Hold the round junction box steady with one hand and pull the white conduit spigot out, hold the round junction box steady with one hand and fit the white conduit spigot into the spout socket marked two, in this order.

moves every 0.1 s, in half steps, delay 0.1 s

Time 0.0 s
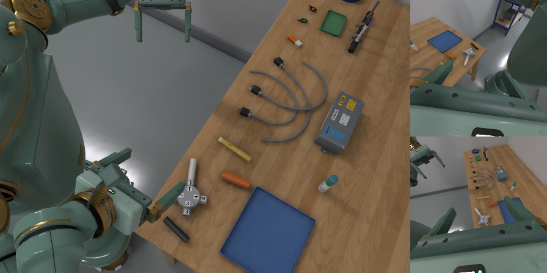C564 R482641303552553566582489444110e448665218 L480666397501553415400507503110e435690460

hold
R503520498497496502500 L505514486504500499500
R509554496494492505489 L516536464510500500488
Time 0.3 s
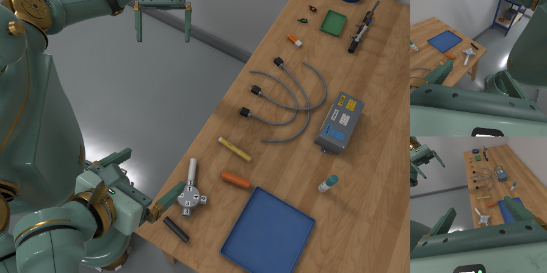C564 R482641303552554566582489445110e448665218 L480666396501553415400507503110e435690460

R517584493490490507500 L523554444513502501500
R520596490489488508489 L527564436516502501481
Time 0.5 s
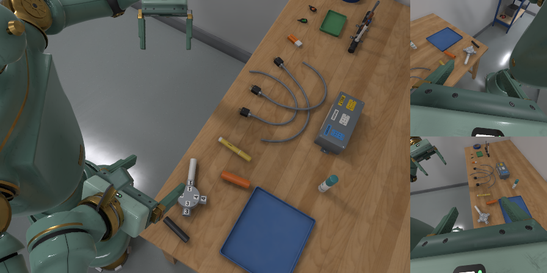C564 R484648302549557567585489448099e446668217 L482671392501557418400506504098e436691459

R520600490489486508500 L528568433517502500500
R519600491489488508489e466536495 L528568433517500500488e532516459
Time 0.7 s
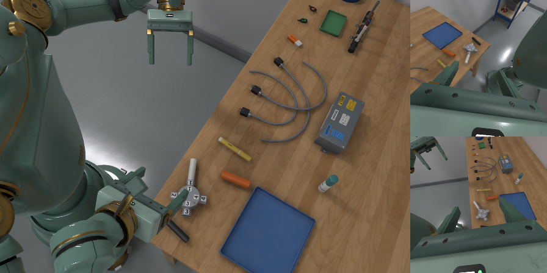C564 R486659301544561566587489452088e442672215 L486678385500562421400506505086e439692456

R520600490488488507500e473532497 L528568433517500500500e531518455
R520600490488488507489e477528499 L529568434517500500487
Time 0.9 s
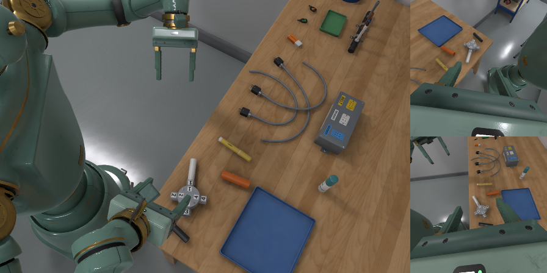C564 R489670301539565565590490457077e438676214 L488685378499566425400505506074e442694452

R519600491489488508500 L527568436517502500500
R517600493489488508488 L526568437516502498487
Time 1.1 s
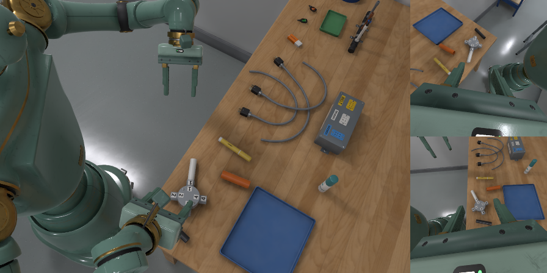C564 R491683299533570564592491463066e435680214 L492694369498572431400504507061e447696445

R517600493487488509500 L526570437517500500500
R518602494486486508490 L526572437517500500490
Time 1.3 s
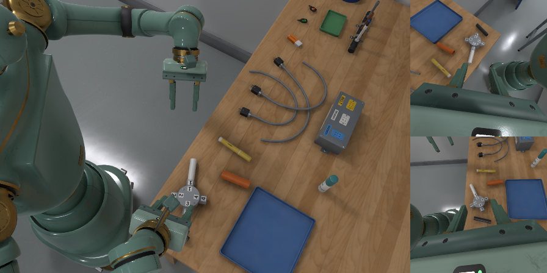C564 R493691299529572563594492466054e434682215 L494700364497575434400504508048e449696443

R516600495486486508500 L525572440517500500500
R513602498486486508500 L524576441517500500500e522512442
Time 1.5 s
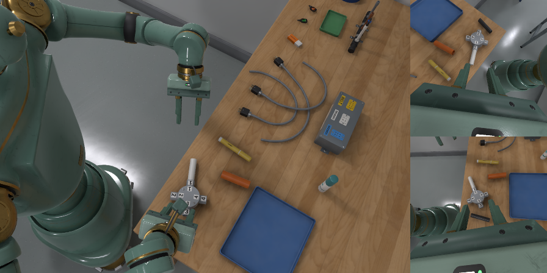C564 R495702298523576561596493472044e434684216 L497707358497579439400503509038e452697438

R510602500485486511500 L520580446520502500500e521512440
R507604502485484511500 L517584448522502499500e519506444
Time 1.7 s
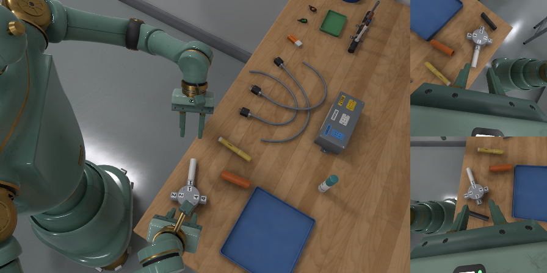C564 R496713298518580558597495477044e435686218 L499716352496583444400502510038e455698432

R503594508484486509500 L514580458522502499500e519494459
R499582513486486508500 L506574468519500499500e514496465
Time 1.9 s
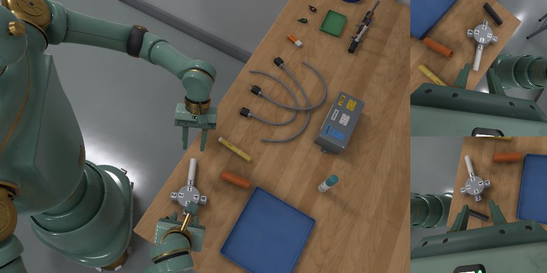C564 R497724299511583554599498483044e437689220 L501724346495587451401501511038e457698426

R497554512489490505500 L501552482513500498500
R496524505 L500524493
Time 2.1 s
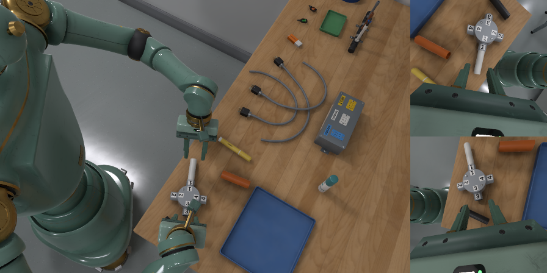C564 R497733301505586550599500489044e441693224 L502733343495590458401500511038e459698421

L499504498
hold
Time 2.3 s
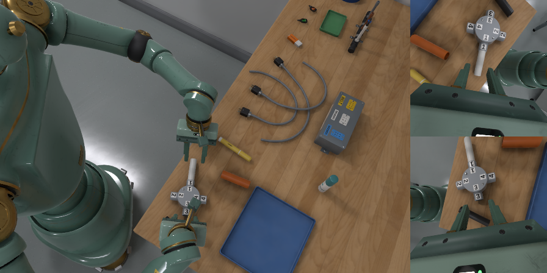C564 R497734301505587549599500489044e441693224 L502733343495591458401500511038e459698421

hold
hold
R502514513 L496518495501500502500e500502497
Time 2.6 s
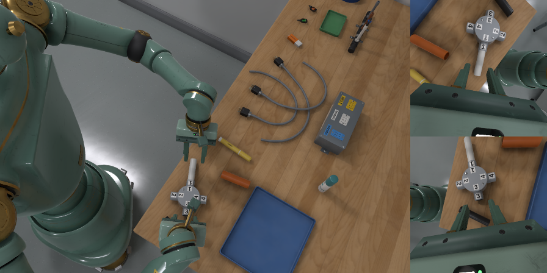C564 R497734301505587549599500489044e441693224 L502733343496591458401500511038e459698421

R503532525 L493536488e499504496
R504538529 L494542485e495510494
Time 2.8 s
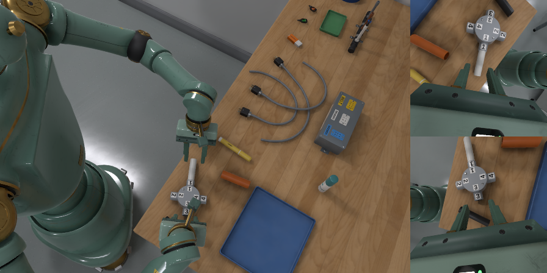C564 R497735301506587549599500489044e441694225 L501735343495591458401500511038e459698421

R504534522502502499500 L496536488
R502526516 L496530491
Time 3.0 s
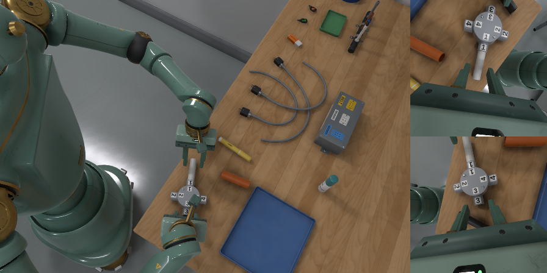C564 R497739304505587549599500489044e442696228 L501739341495591459401500511038e458699420

R499522513 L496522491
R501514509 L499516491
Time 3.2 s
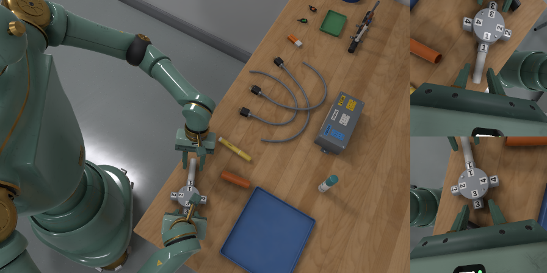C564 R498742306506586550599500488044e442698229 L500743340495591459401499511038e458700419

R499508506500500500460 L500514493
R500502503500500500460 L499510496
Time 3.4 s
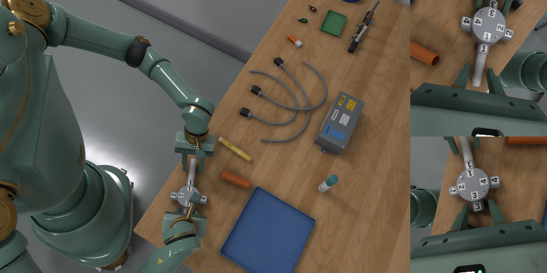C564 R498744307506586550599500488044e442699230 L500745339495591459401500512038e457701418

R498500501500500500460 L498506497
R500498500500500500490
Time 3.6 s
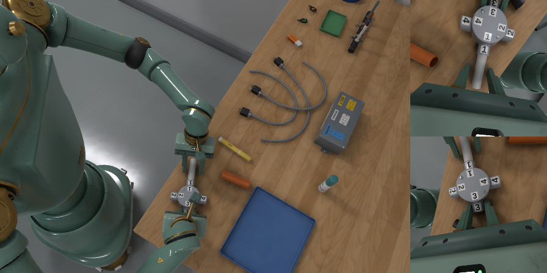C564 R498745308506586550599500488024e442699230 L500746339495591459401500512038e457702417

R500498500500500500490 L499502498500500500462
R500498500500500500490
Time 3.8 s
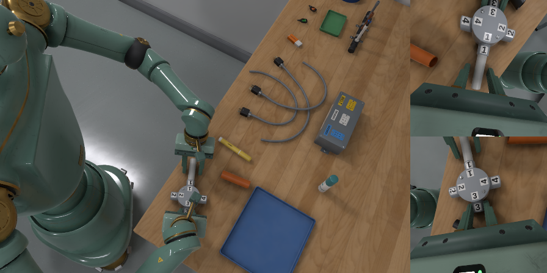C564 R498745308506586550599500488023e442699230 L500746339495591459401500511038e457702417

hold
hold
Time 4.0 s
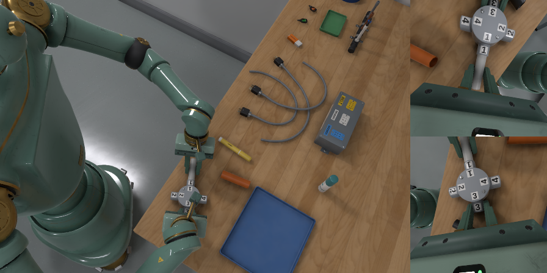C564 R498745308506587550599500488023e442699230 L500746339495591459401500511019e457702417

L498502501
R499500498 L500502507
R498500497497500500500 L501502514
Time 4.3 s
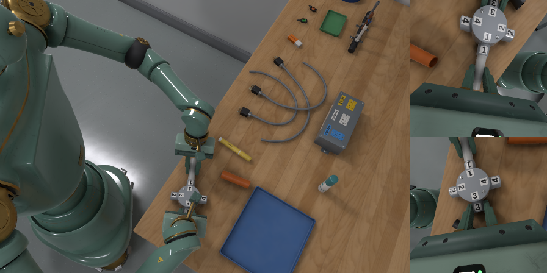C564 R498745308506587550599500488023e442699230 L500746339495591458401500511019e457702417

R498500494496500501500 L503502520503500500500
R499500491 L503502525
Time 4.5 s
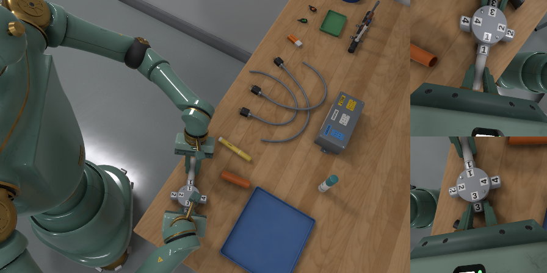C564 R498745308506587550599500488023e442700230 L500746339495590458401500512019e457702418

R500500490496500501500 L504502526
R500500490 L504502526
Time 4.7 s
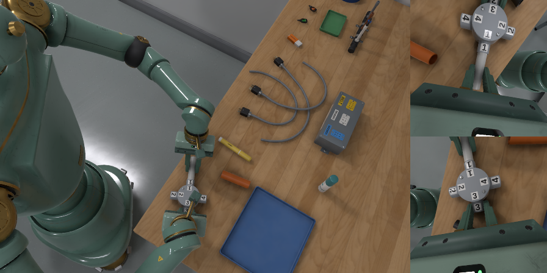C564 R498745308506587549599500488023e442699231 L500746341495591458401499512019e457702419

L505502524
R501500502500500500500 L504502522500500500500
